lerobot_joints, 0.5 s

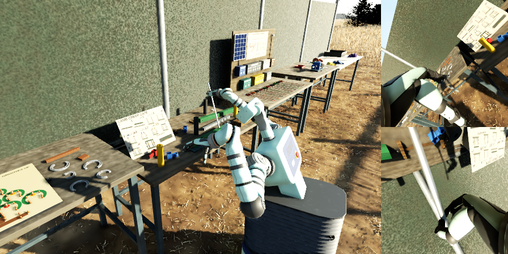R joints 87 74 -17 76 50 -57 -59, 791 -499 347, 66 -74 10, 74 62 -26, 1, tips 16 29 90, 16 48 91, 5 38 52. L joints 153 139 -62 122 138 -118 56, 381 464 340, 31 15 -94, -95 -4 -32, 81, tips 13 10 103, 18 -89 104, 3 -90 105. Torso joints 31. Base. Camera -70 1234 883, 48 -78 -41, -86 -52 -2
{"right_j1.pos": 86.8, "right_j2.pos": 73.9, "right_j3.pos": -16.5, "right_j4.pos": 76.4, "right_j5.pos": 50.2, "right_j6.pos": -56.5, "right_j7.pos": -59.2, "right_grip.pos": 1, "right_thumb_x.pos": 15.8, "right_thumb_y.pos": 29.4, "right_thumb_z.pos": 90.1, "right_index_x.pos": 15.8, "right_index_y.pos": 48.0, "right_index_z.pos": 91.4, "right_middle_x.pos": 5.3, "right_middle_y.pos": 37.6, "right_middle_z.pos": 52.3, "left_j1.pos": 152.7, "left_j2.pos": 138.5, "left_j3.pos": -61.5, "left_j4.pos": 121.8, "left_j5.pos": 138.0, "left_j6.pos": -117.5, "left_j7.pos": 56.1, "left_grip.pos": 100, "left_thumb_x.pos": 12.7, "left_thumb_y.pos": 10.3, "left_thumb_z.pos": 103.3, "left_index_x.pos": 17.8, "left_index_y.pos": -89.0, "left_index_z.pos": 104.3, "left_middle_x.pos": 3.4, "left_middle_y.pos": -89.5, "left_middle_z.pos": 105.2, "t1.pos": 30.9, "forward.pos": 0.0, "left.pos": 0.0, "turn_left.pos": 0.0}

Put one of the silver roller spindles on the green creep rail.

{"right_j1.pos": 82.8, "right_j2.pos": 74.4, "right_j3.pos": -14.4, "right_j4.pos": 82.8, "right_j5.pos": 45.0, "right_j6.pos": -56.6, "right_j7.pos": -53.1, "right_grip.pos": 1, "right_thumb_x.pos": 16.2, "right_thumb_y.pos": 38.8, "right_thumb_z.pos": 86.0, "right_index_x.pos": 17.6, "right_index_y.pos": 38.8, "right_index_z.pos": 85.8, "right_middle_x.pos": 5.2, "right_middle_y.pos": 37.7, "right_middle_z.pos": 52.7, "left_j1.pos": 152.7, "left_j2.pos": 138.6, "left_j3.pos": -61.5, "left_j4.pos": 121.8, "left_j5.pos": 138.1, "left_j6.pos": -117.6, "left_j7.pos": 56.1, "left_grip.pos": 100, "left_thumb_x.pos": 12.7, "left_thumb_y.pos": 10.3, "left_thumb_z.pos": 103.3, "left_index_x.pos": 17.8, "left_index_y.pos": -89.0, "left_index_z.pos": 104.3, "left_middle_x.pos": 3.4, "left_middle_y.pos": -89.5, "left_middle_z.pos": 105.2, "t1.pos": 31.0, "forward.pos": 0.0, "left.pos": 0.0, "turn_left.pos": 0.0}
